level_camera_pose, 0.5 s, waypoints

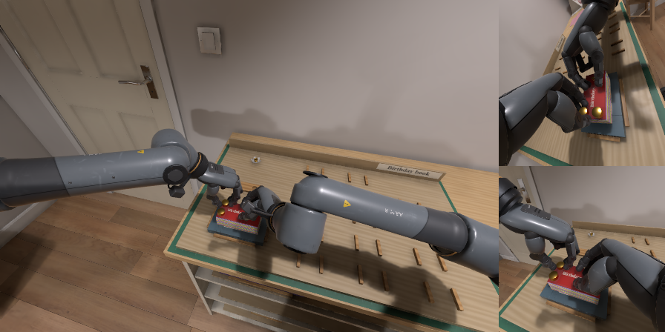R -12 466 325, -59 79 16, 26 0 96, 14, tips 17 32 124, 25 62 124, 6 62 125, -13 40 66. L -64 472 359, 0 100 -1, -97 0 -25, 16, tips 17 -27 123, 25 -59 124, 6 -59 125, -13 -40 67. Base. Camera 559, 0 68 73, 100 0 0
R497617331441579516526500596014t500500500i500500500m500500500r500500500 L484618340500600499403500475016t500500500i500500500m500500500r500500500 B500500500

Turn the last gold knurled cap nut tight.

R497617331441579516526501596015m500502501r500500501 L484618340500600500401500517011t501494499i500505500m500502499r500500499
